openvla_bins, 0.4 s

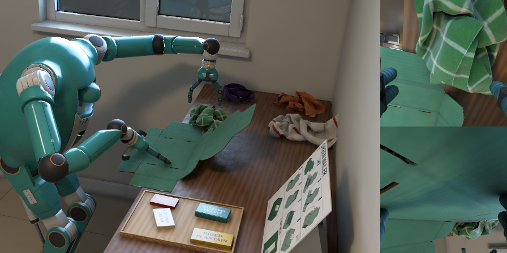R -135 101 2048, 52 39 76, -66 -39 65, 126, tips 0 -75 146, 12 73 147, -12 74 147. L 63 -113 2302, -11 95 31, 99 12 -3, 110, tips 0 64 146, 12 -62 147, -12 -62 147. Base. Camera 1787, 7 -91 -41

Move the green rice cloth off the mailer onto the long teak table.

128 128 128 128 128 128 235 128 128 128 128 128 128 128 128 128 125 111 148 143 157 132 222 128 128 128 128 128 128 128 128 128 128 128 128
